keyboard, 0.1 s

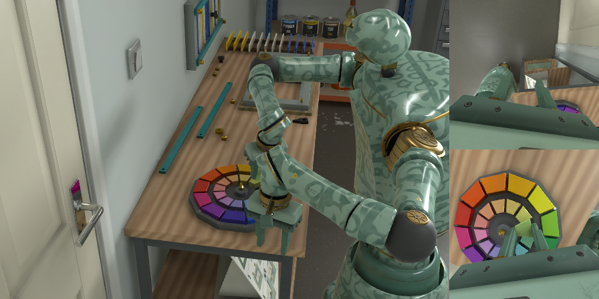R 97 894 1309, -13 95 28, 92 2 39, 30. L 103 826 925, 0 100 0, -87 0 49, 48. Base. Camera 973, 0 53 85, 100 1 0

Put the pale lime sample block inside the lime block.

R> d2 f3 x12
